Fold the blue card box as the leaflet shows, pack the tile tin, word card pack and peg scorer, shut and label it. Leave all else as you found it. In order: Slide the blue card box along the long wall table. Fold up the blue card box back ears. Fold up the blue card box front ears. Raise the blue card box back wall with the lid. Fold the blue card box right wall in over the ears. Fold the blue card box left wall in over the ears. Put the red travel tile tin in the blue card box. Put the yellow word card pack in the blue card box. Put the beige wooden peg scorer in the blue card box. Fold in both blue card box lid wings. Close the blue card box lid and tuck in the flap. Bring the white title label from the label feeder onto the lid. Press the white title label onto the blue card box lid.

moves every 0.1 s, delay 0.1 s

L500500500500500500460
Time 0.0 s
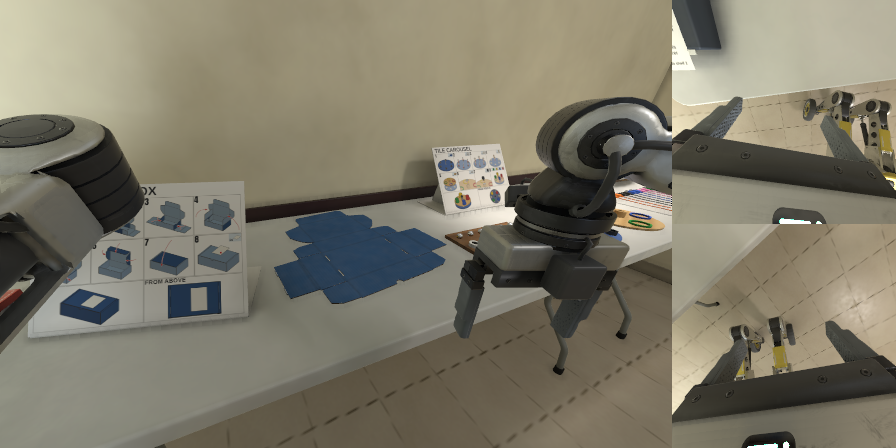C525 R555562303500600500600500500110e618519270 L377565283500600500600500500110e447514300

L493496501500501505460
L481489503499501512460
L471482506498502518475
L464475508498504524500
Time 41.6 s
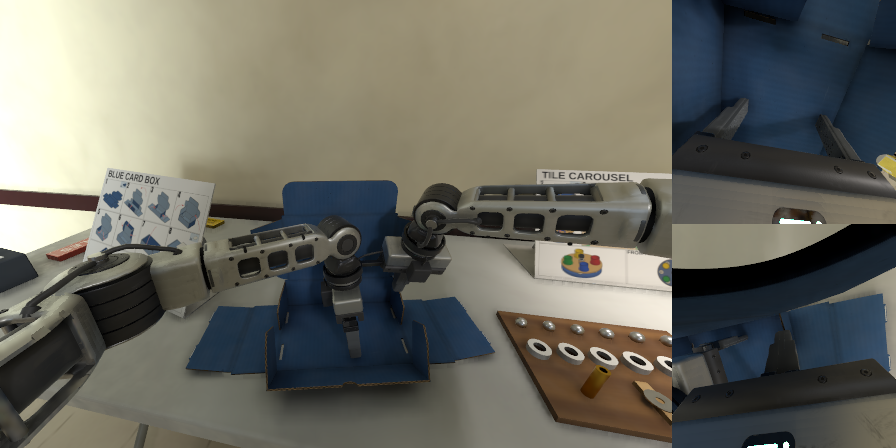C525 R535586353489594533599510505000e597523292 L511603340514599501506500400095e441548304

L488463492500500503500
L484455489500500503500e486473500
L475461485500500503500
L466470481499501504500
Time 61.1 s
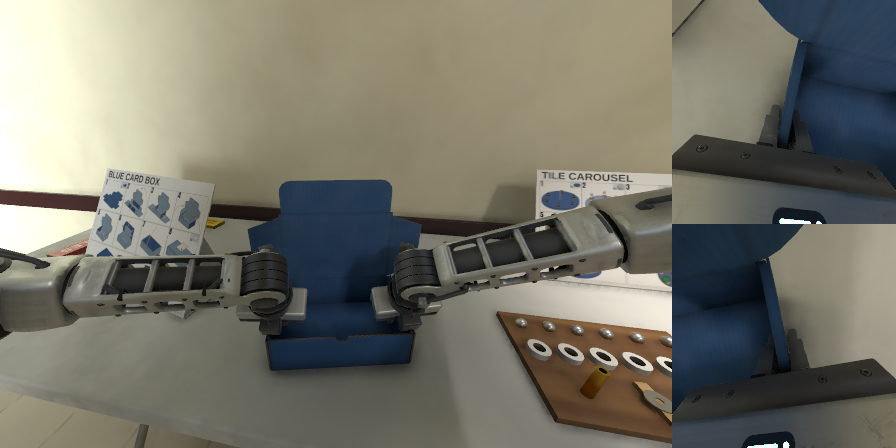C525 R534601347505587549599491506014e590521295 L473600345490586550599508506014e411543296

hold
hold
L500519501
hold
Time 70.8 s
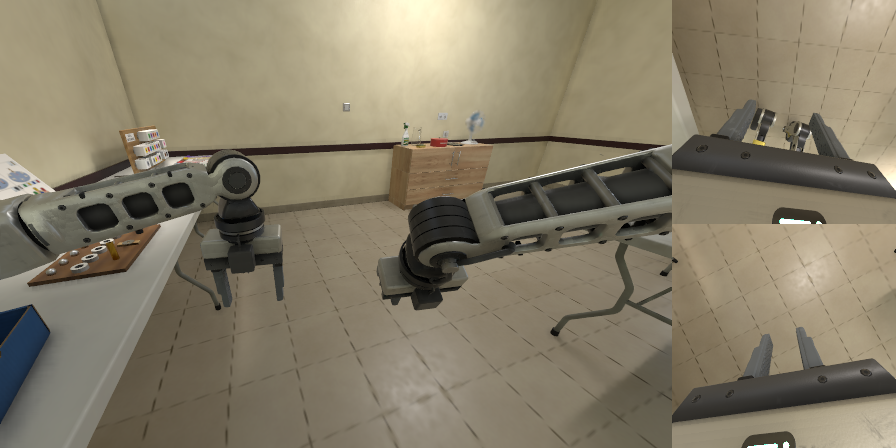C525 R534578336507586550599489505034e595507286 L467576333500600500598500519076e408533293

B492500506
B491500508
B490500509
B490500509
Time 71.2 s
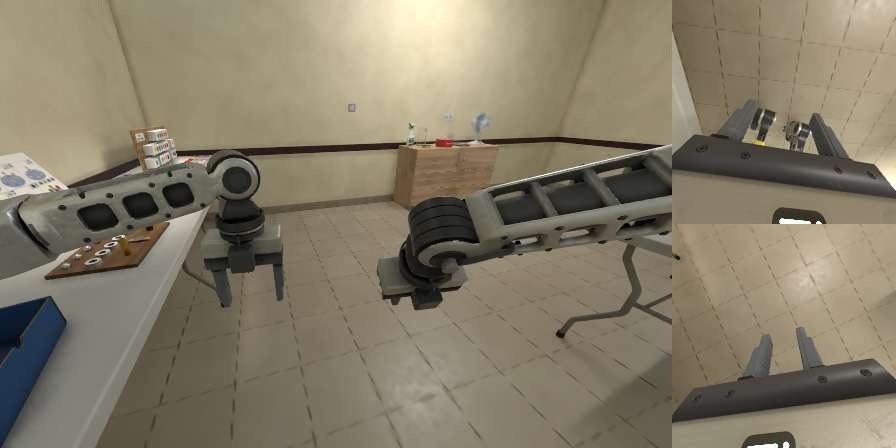C525 R534578336507586550599489505034e595507286 L467576333500600500598500519076e408533293

B491500508
B493500506
R500500500 B495500504
B497500503
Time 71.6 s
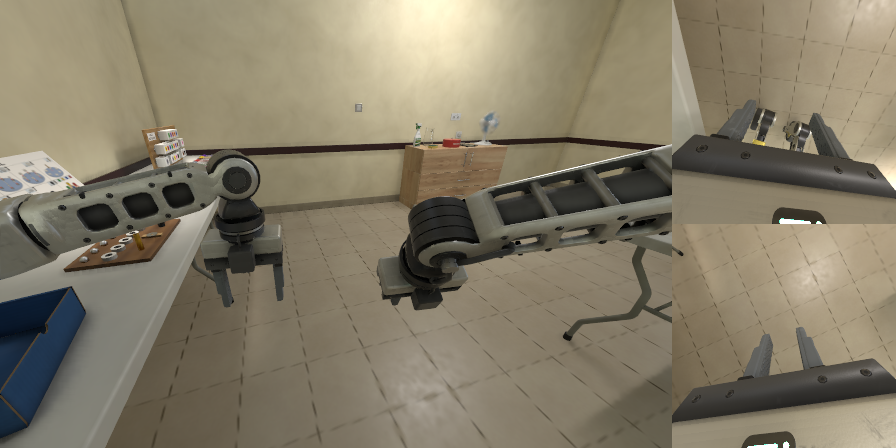C525 R534578336507586550599489505034e595507286 L467576333500600500598500519076e408533293

hold
hold
hold
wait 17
B500500506
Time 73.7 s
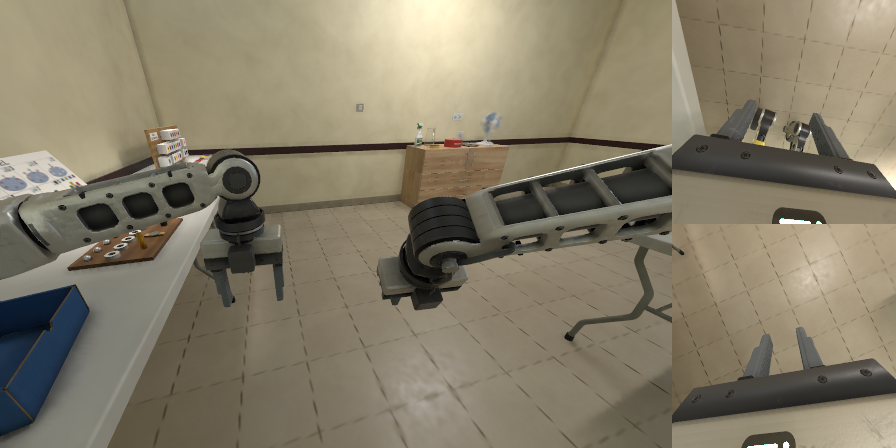C525 R534578336507586550599489505034e595507286 L467576333500600500598500519076e408533293

B500500519
R499500500 L499500500 B500500534
B500500548
R499500500 B500500559
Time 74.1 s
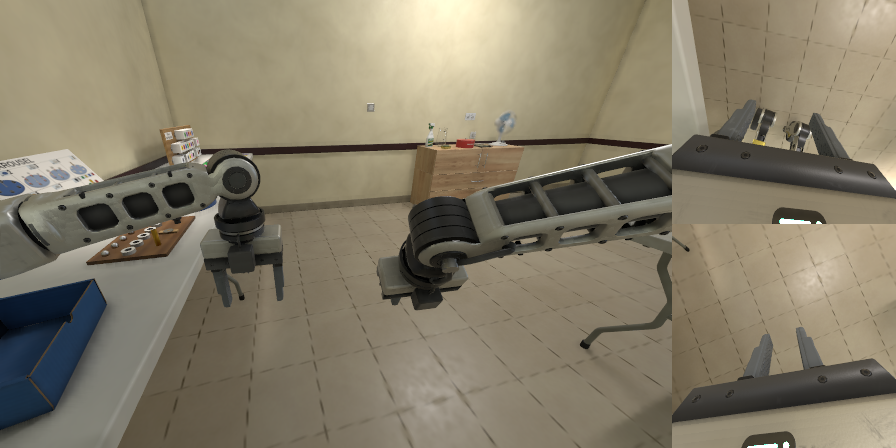C525 R534578336507586550599489506034e594507288 L467576333500600500598500519076e407533291

L499500500 B500500566
R499500500 B500500569
B500500570
L500500499 B500500566
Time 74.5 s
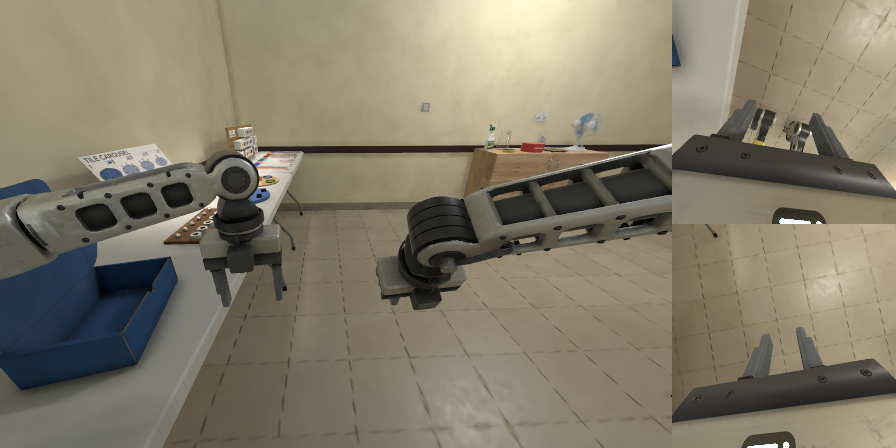C525 R534578336507586550599489505034e595507286 L467576333500600500598500519076e408533293

B500500559
B500500548
R501500500 B500500535
L501500501 B500500520
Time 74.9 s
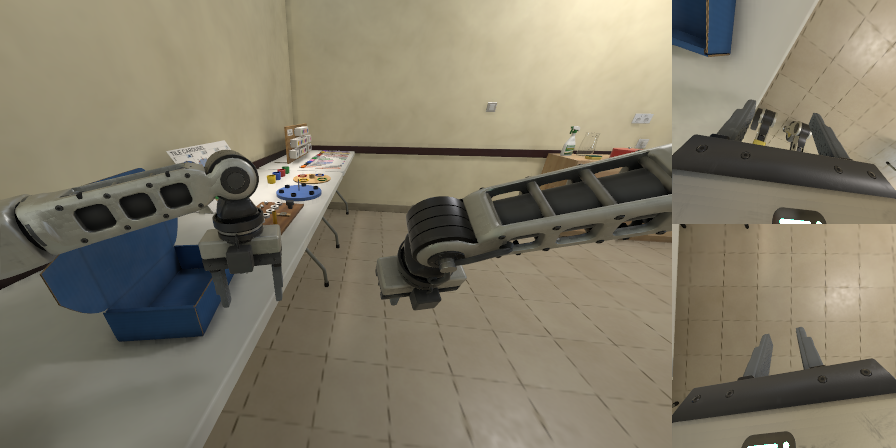C525 R534578336507586550599489505034e594507287 L467576333500600500598500519076e407533292

B498500507
R502500500 L502500500 B491500501
B480500501
L500499499 B468500503
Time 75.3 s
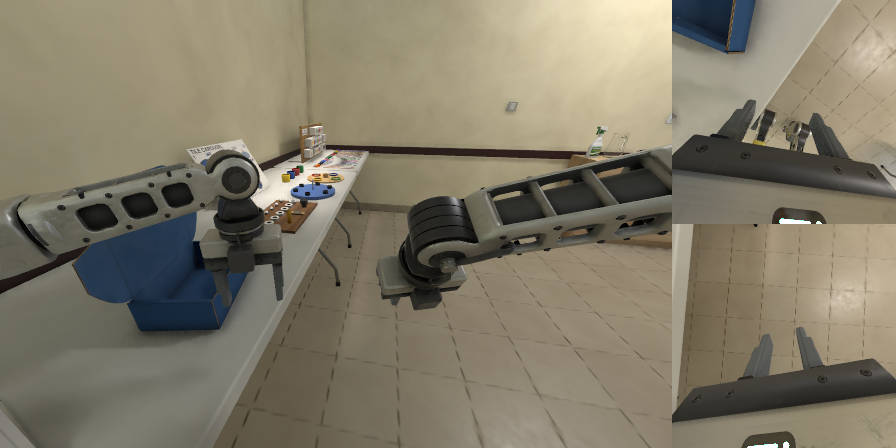C525 R534578336507586550599489505034e595507286 L467576333500600500598500519076e408533293

R499499499 B458500504
B449500505
B442500505
B438499506
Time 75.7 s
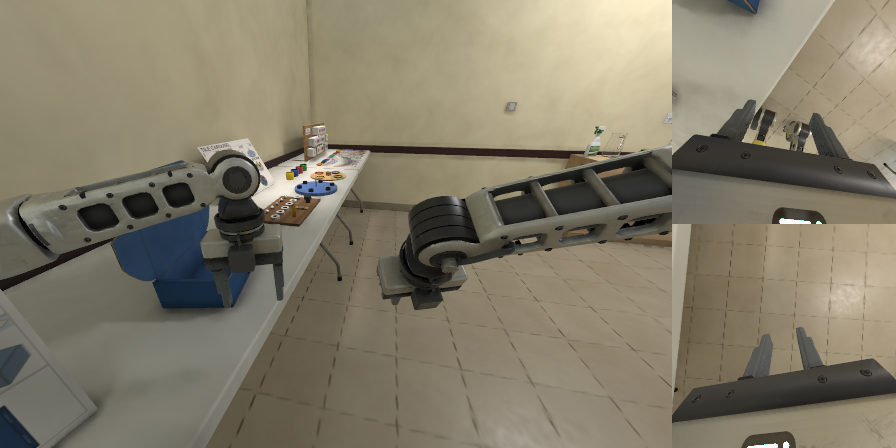C525 R534578336507586550599489505034e595507286 L467576333500600500598500519076e408533293

B436499506
B436500506
B438500506
B442500505
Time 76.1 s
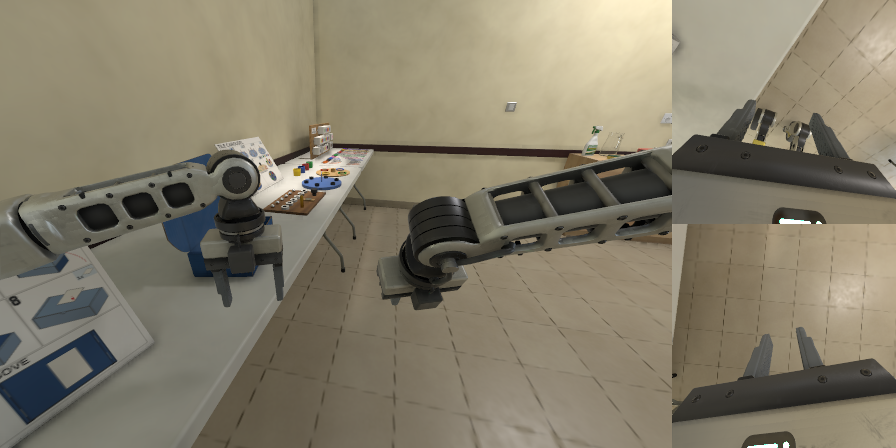C525 R534578336507586550599489505034e595507286 L467576333500600500598500519076e408533293

B449500505
B457500504
B467500503
B478500502
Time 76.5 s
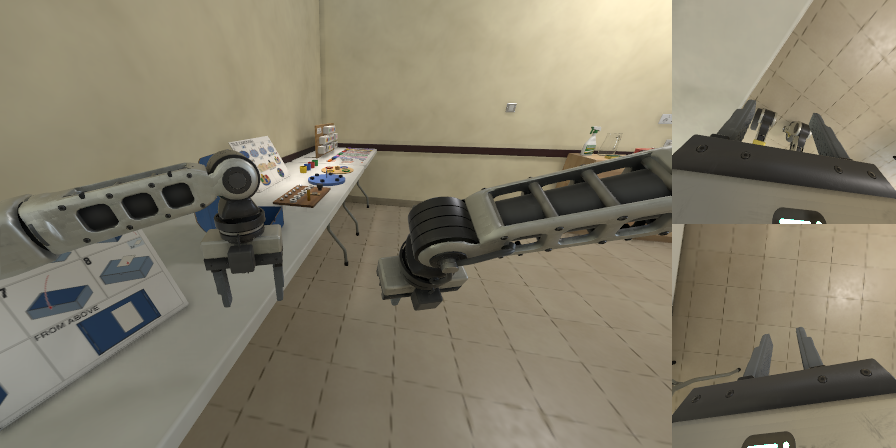C525 R534578336507586551599489505034e595507285 L467576333500600500598500519076e408533292

B490500501
hold
hold
hold
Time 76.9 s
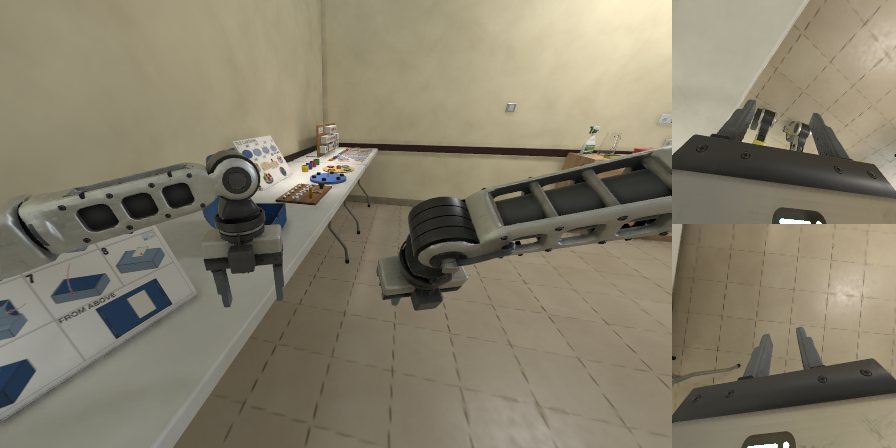C525 R534578336507586551599489505034e595507286 L467576333500600500598500519076e408533293

hold
L487499488500497500500
L473499476500494500500
L463499469500491500500
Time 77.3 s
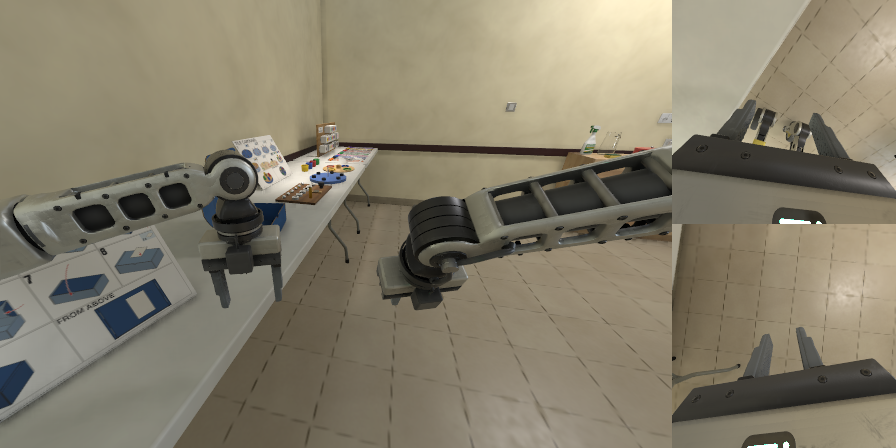C525 R534578336507586550599489505034e595507286 L465576331500600500598500520076e406533292

L460499465500490500500
L459498464500490500500
L459498463499490500500
L459498463499490500500
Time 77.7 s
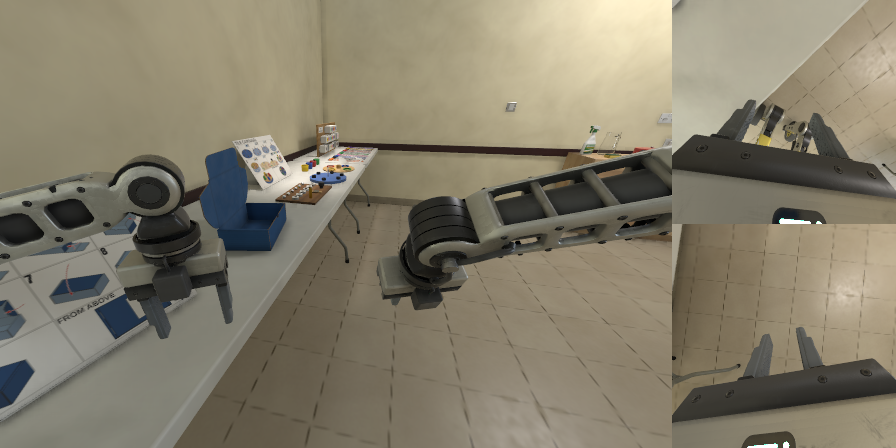C525 R534578336507586550599489505034e595507286 L448575317500600501594500534076e389535277

L458498464499490500500
L458498464499491500500
L459498464499491500500
L459498463500490500500
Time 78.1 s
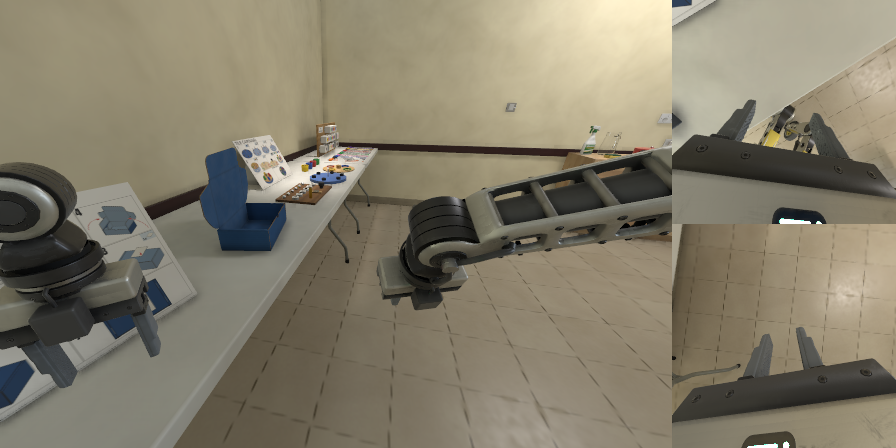C525 R534578336507586550599489506034e595507286 L430574300500600500588499548076e377537254

L459498464500490501500
L459498464499490501500
L458498464499490500500e502508440
L458499464500490500500e509511440
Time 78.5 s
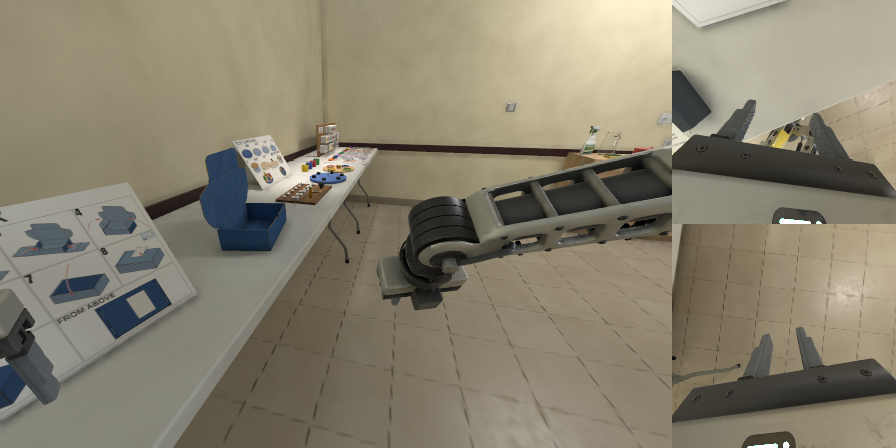C525 R534578336507586550599489506034e595507286 L412574284500600500580500560076e372539227

L458500465500490500500e513504444
Re500499501 L457501468499490500500e517492447
L454503471499490500500e520482452
L452505475500490501500e520478462
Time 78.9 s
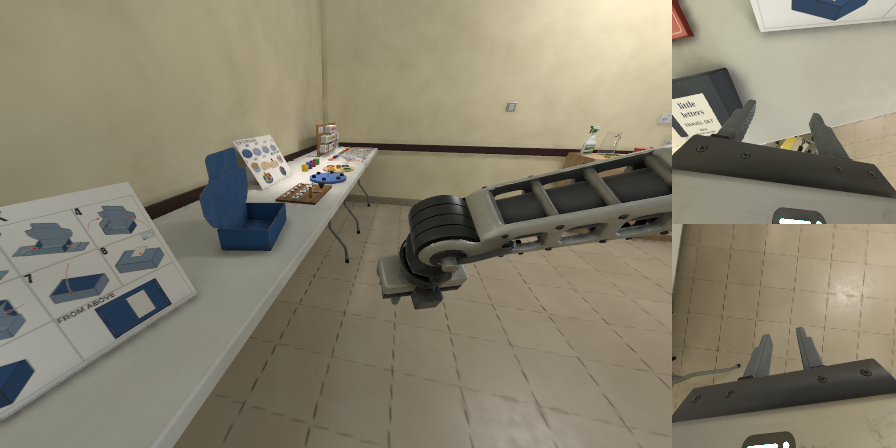C525 R534578336507586550599489505034e595507286 L393573269501600500570499572076e378540202

L450506479500490501500e515484476
L449508483500491501500e509494486
L448511485500491500500e504499494
L448512486500490500500
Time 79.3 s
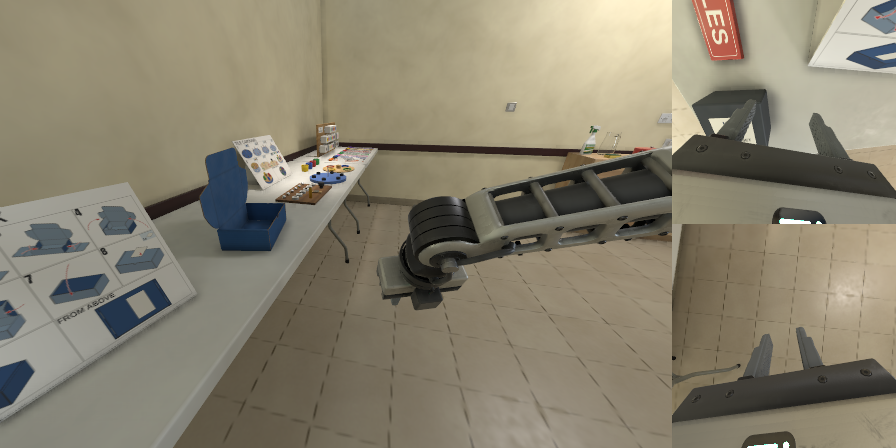C525 R534578336507586550599489505034e595508286 L371576259500600500558500581076e385533189

L448511486499490501500
L449511487500490501500
L451511488500490500500e493503511
L456510489500492500500e491505514
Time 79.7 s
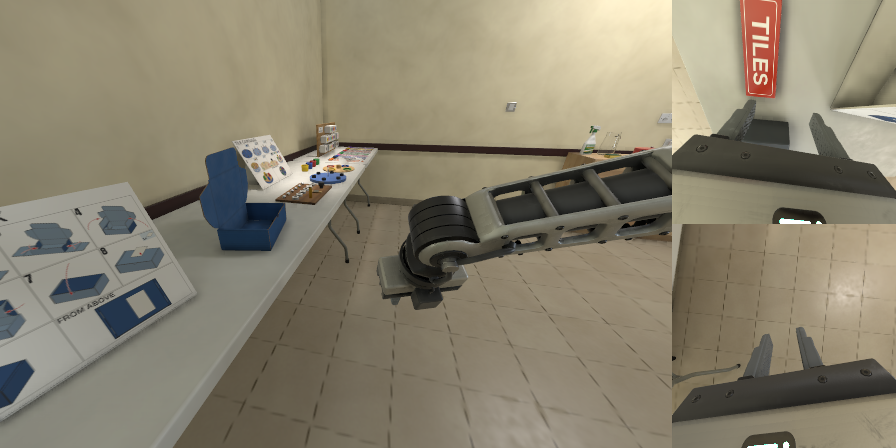C525 R534578336507586550599489505034e595507286 L348581252500600500545500589076e384533190

L464508491500494501500
L480504496500496501500
L494502500
hold
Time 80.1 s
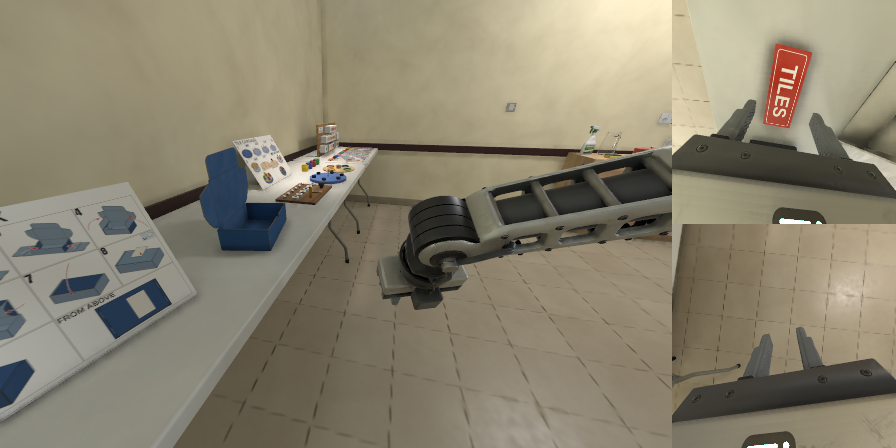C525 R534578336507586550599489505034e595507286 L333584248500600500536500593076e381534195

hold
hold
hold
L500499501
hold
